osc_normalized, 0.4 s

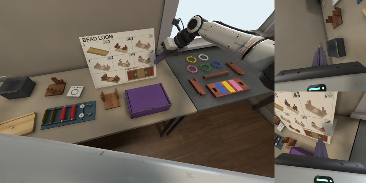R 659 -27 949, 17 50 -85, 54 -77 -34, 0. L 342 762 993, 92 -4 -40, -40 -13 -91, 0. Base. Head 8 55. Camera 142 11 1356, 57 8 -81, 15 -99 0

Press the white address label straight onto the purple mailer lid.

[0.000, 0.000, 0.000, 0.000, 0.000, 0.000, 0.97, 0.000, -0.007, 0.007, 0.002, -0.015, 0.003, 1.00, 0.000, 0.000, 0.000, 0.000, 0.000]
